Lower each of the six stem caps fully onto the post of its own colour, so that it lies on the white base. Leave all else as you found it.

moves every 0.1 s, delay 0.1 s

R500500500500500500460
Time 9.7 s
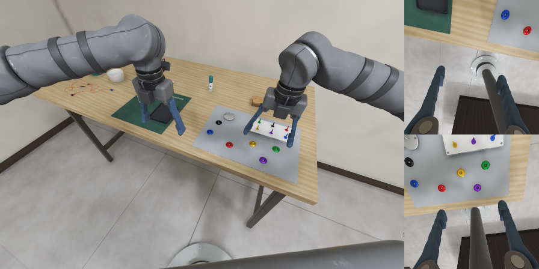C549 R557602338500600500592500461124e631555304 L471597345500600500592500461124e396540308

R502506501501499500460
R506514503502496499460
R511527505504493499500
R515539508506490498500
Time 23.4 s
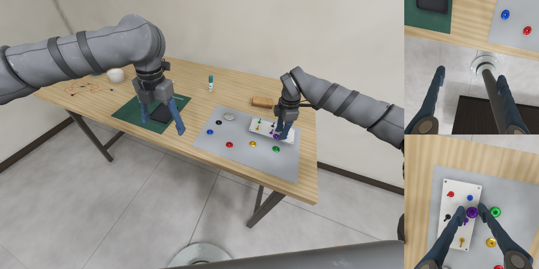C549 R590635369519598500493501400031e630570304 L471597345500600500592500461124e396540308

R499510500
R500507500
hold
hold
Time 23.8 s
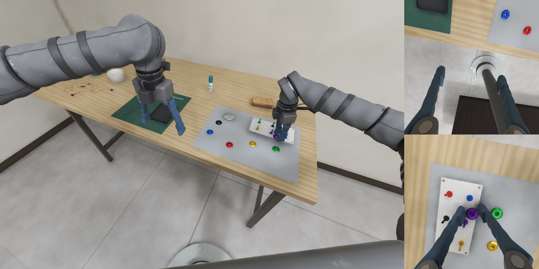C549 R590637370519598501493502400030e630571304 L471597345500600500592500461124e396540308

R500505499499500500494
hold
hold
hold
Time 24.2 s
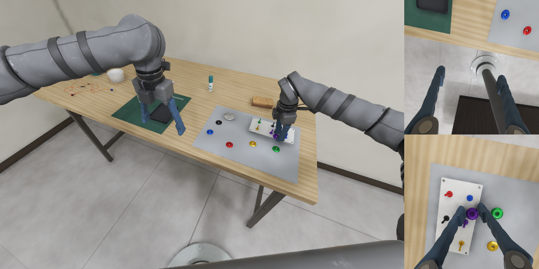C549 R590637370519598501493503400028e630571304 L471597345500600500592500461124e396540308

R500505499499501500500
R500505498499508500500
R500505497499515501500e498497503
R500504497499521501500
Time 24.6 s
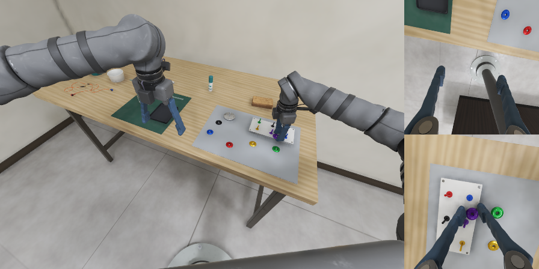C549 R590637370518598500486503401028e629571304 L470597345500600500592500461124e396540308

R501504497499522501500
R502502497499517500500
R503499498
R502496499
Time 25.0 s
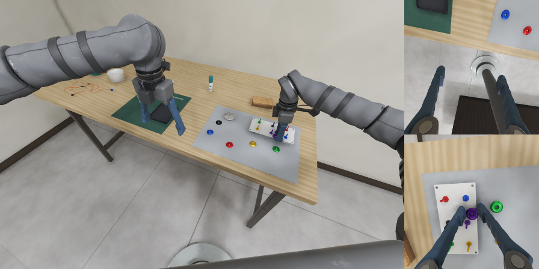C549 R590637369517598497467502406028e629570305 L471597345500600500592500461124e396540308

R501493500
R500493500
hold
hold
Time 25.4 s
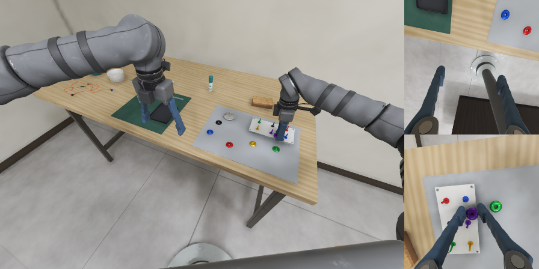C549 R590635369517598496466502406028e629569305 L471597345500600500592500461124e396540308

hold
R500494500
R500489500499501500500
R500485500
R500484500
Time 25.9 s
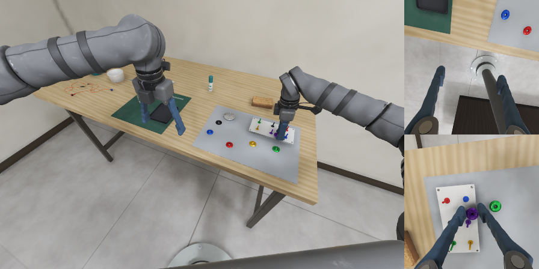C549 R590633369517598496466502406028e629568305 L470597345500600500592500461124e396540308

R499484501
R499484501
R497488504499500500500
R494491507
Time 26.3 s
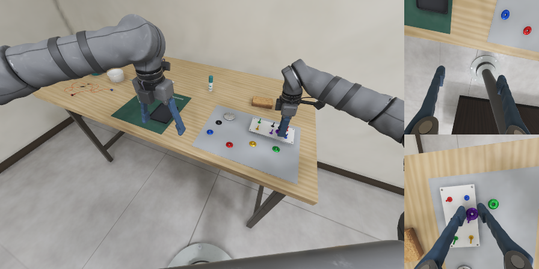C549 R590628369517598495466501406028e629565306 L470597345500600500592500461124e396540308

R492495510
R490498511
R490499512
R490500512e489494511
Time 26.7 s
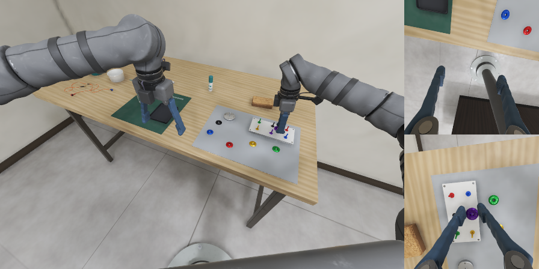C549 R587626372517598494465500406028e625564309 L471597345500600500592500461124e396540308

R493500509
hold
hold
hold
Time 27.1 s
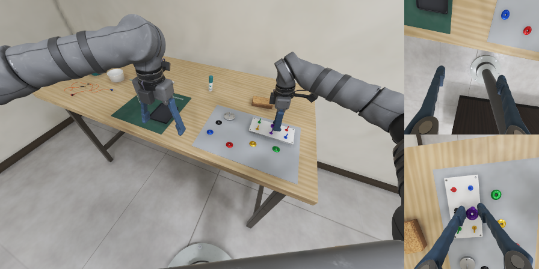C549 R585626375517598494466500406028e624563311 L471597345500600500592500461124e396540308

R500505500
R500509499
R500512499
R500511500
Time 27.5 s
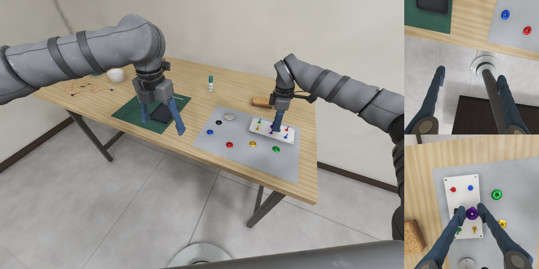C549 R585629375517598494466500406028e624564311 L471597345500600500592500461124e396540308

R500509500
R500509500
R500510500
R500512500
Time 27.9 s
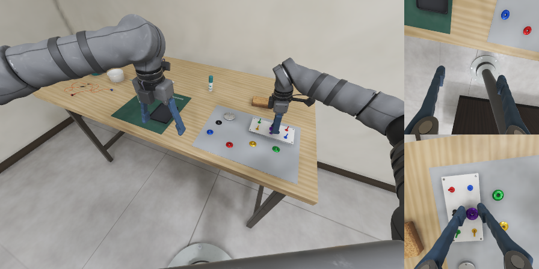C549 R585632375517598494466500406028e623566311 L471597345500600500592500461124e396540308

R500513500
R500513500
R500511500
R500509500500500500510
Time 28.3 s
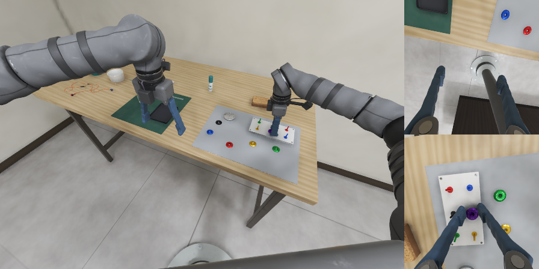C549 R585636375517598494466500406028e623568311 L470597345500600500592500461124e396540308

R500506500500500500508
hold
hold
hold
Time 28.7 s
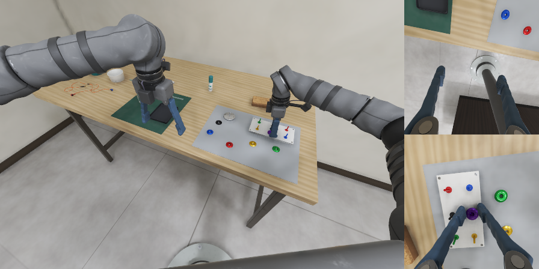C549 R585637375517598494466501406035e623568311 L471597345500600500592500461124e396540308

hold
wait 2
R500500499499496500500
R500497499499492500500
R500494499500486500500
